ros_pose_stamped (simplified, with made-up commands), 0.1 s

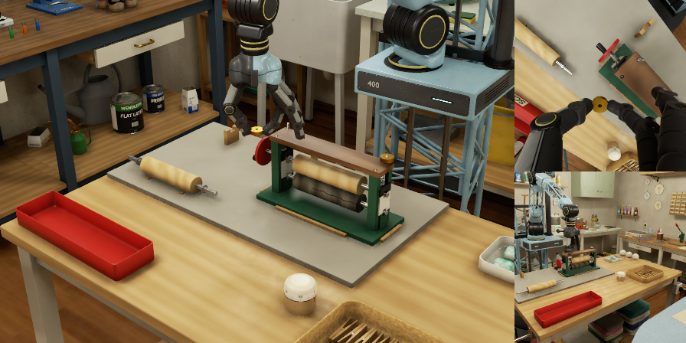R 702 -52 220, 0 0 -100, -59 81 0, 22, tips 0 -24 175, 30 96 176, 0 21 178, -30 95 176. Base. Camera 1923 915 936, -69 -55 -47, -61 79 -2
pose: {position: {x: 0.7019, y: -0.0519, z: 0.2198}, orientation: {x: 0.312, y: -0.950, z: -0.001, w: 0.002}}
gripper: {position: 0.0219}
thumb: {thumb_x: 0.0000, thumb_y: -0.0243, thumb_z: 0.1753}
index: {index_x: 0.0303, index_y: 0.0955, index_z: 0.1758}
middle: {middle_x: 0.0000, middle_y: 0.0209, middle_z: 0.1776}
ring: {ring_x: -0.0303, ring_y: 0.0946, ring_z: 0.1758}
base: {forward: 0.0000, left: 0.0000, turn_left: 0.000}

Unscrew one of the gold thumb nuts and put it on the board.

pose: {position: {x: 0.7210, y: -0.0539, z: 0.2067}, orientation: {x: 0.236, y: -0.972, z: -0.001, w: 0.002}}
gripper: {position: 0.0073}
thumb: {thumb_x: 0.0000, thumb_y: -0.0117, thumb_z: 0.1711}
index: {index_x: 0.0303, index_y: 0.0952, index_z: 0.1760}
middle: {middle_x: 0.0000, middle_y: -0.0003, middle_z: 0.1691}
ring: {ring_x: -0.0303, ring_y: 0.0942, ring_z: 0.1760}
